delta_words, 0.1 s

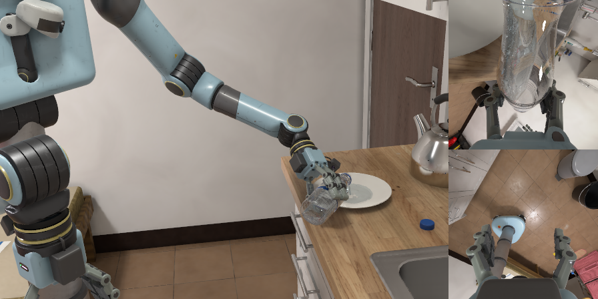R -233 455 540, 0 100 0, -66 0 -75, 104. L 195 581 1063, 25 50 -83, 54 -78 -31, 57. Camera 644, -3 37 93, 100 8 0

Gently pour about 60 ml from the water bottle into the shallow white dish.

R right 0 L up 1 tipaway 0 close 4
